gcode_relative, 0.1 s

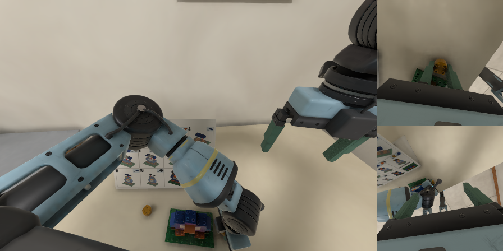R 397 -171 359, 0 0 -100, 0 -100 0, 110. L 310 -87 21, 0 0 -100, -94 -34 0, 30. Base. Camera 196 16 563, 74 15 -65, 19 -98 0

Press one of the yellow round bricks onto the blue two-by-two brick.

T2 G91 G1 X-0.4 Y1.4 Z18.5 A0.0 B0.0 C-0.8 S20.8
